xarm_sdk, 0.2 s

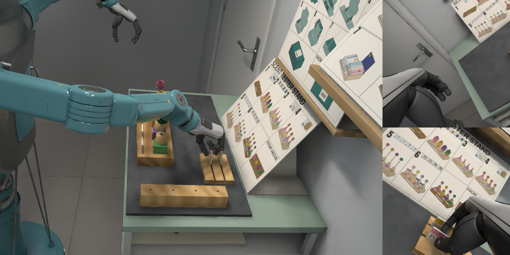R 701 -128 56, 20 12 -97, 98 -8 19, 4, tips 15 33 124, 15 61 125, 7 43 74. L 423 372 213, -1 0 -100, -99 -17 1, 50, tips 15 -14 124, 24 -79 125, 6 -79 125. Base. Camera 438 -1062 715, 17 84 -52, 98 -12 13
right.set_servo_cartesian([701.0, -127.9, 56.5, 169.0, -7.8, 86.6])
right.set_gripper_position(33)
right.move_thumb(14.9, 33.1, 124.3)
right.move_index(15.5, 60.6, 125.3)
right.move_middle(6.5, 43.0, 74.2)
left.set_servo_cartesian([423.3, 371.8, 212.6, 179.6, 0.1, -80.1])
left.set_gripper_position(442)
left.move_thumb(15.5, -14.3, 124.4)
left.move_index(23.8, -79.4, 125.3)
left.move_middle(5.9, -79.0, 125.5)
base.move(0.0, 0.0, 0.0)

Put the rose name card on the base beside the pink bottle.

right.set_servo_cartesian([701.2, -128.0, 57.0, 169.0, -7.8, 86.6])
right.set_gripper_position(27)
right.move_thumb(14.9, 34.5, 124.3)
right.move_index(15.4, 59.6, 125.2)
right.move_middle(6.5, 43.1, 73.8)
left.set_servo_cartesian([423.3, 372.1, 212.6, 179.6, 0.1, -80.1])
left.set_gripper_position(441)
left.move_thumb(15.6, -14.1, 124.3)
left.move_index(23.9, -79.6, 125.3)
left.move_middle(5.8, -78.5, 125.4)
